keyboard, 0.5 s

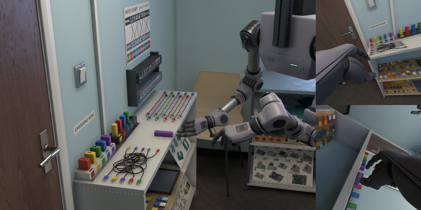R 87 759 1722, -97 15 18, -20 -12 -97, 9, tips 21 32 125, 23 79 125, 5 34 76, -11 32 67, -26 33 61. L 234 632 1275, -27 91 30, 96 26 8, 15, tips 21 -35 124, 25 -95 126, 5 -35 76, -11 -33 67, -26 -32 61. Base. Camera 785, -1 34 94, 100 3 0

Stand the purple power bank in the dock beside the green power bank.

R> a33 f4 w7 e1 x1 L> x1
